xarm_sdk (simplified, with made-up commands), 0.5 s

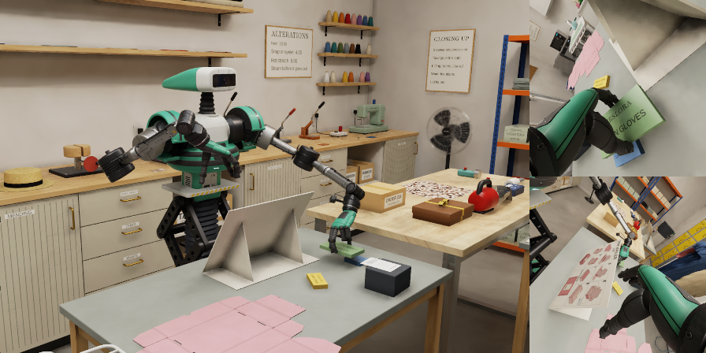R 416 -280 373, 1 8 -100, 17 98 8, 96, tips 15 -12 123, 21 106 124, 4 106 125, -13 107 122, -28 104 102. L 576 199 60, 20 1 -98, 2 100 1, 79, tips 15 0 125, 24 -94 125, 6 -95 125, -10 -42 56, -22 -42 51. Base. Camera 1675 -1340 726, -69 70 -21, 71 70 1
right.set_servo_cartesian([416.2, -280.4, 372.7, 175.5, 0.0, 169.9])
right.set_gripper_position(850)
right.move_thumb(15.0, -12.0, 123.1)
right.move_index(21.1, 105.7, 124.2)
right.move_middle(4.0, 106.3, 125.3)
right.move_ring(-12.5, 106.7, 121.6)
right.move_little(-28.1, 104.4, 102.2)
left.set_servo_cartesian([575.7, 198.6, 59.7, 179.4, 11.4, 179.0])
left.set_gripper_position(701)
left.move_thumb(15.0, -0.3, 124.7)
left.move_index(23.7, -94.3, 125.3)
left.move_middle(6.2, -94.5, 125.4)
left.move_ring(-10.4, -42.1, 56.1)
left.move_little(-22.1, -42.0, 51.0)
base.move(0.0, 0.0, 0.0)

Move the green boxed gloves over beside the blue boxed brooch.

right.set_servo_cartesian([416.3, -280.4, 372.7, 175.4, 0.0, 169.9])
left.set_servo_cartesian([599.8, 129.7, 44.0, 179.4, 12.1, 180.3])
left.set_gripper_position(569)
left.move_thumb(15.4, -16.3, 125.2)
left.move_index(23.5, -84.2, 126.0)
left.move_middle(6.0, -86.9, 125.2)
left.move_ring(-10.6, -42.3, 56.0)
left.move_little(-21.7, -42.0, 50.8)
base.move(0.1, 0.1, 0.0)
